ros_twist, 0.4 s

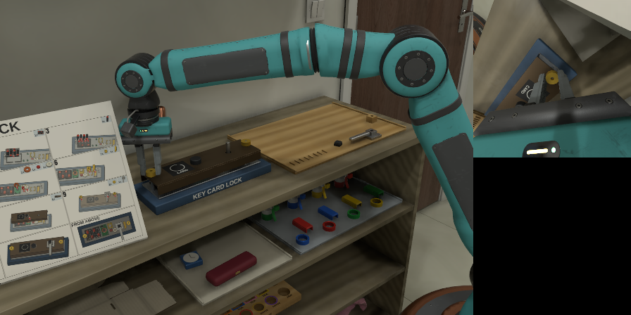R 799 373 86, 0 1 -100, 80 60 0, 23. Base. Camera 33 1051 592, 54 -72 -43, -81 -59 -4

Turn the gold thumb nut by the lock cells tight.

twist: {linear: {x: 0.000, y: 0.000, z: 0.001}, angular: {x: 0.00, y: 0.00, z: 1.56}}
gripper: {position: 0.038}
cmd_vel: {linear: {x: 0.000, y: 0.000}, angular: {z: 0.000}}
